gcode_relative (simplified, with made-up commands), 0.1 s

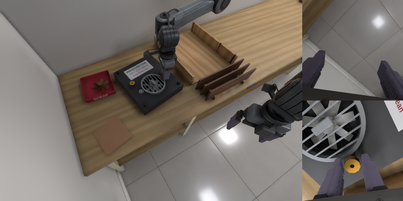R 293 -336 79, 0 0 -100, -77 -63 0, 34. L 483 35 161, 0 0 -100, 0 100 0, 94. Base. Camera 764 -181 628, -46 -23 -85, -43 90 -1

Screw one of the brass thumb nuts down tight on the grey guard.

T1 G91 G1 X0.0 Y0.0 Z0.0 A0.0 B0.0 C0.0 S0.0
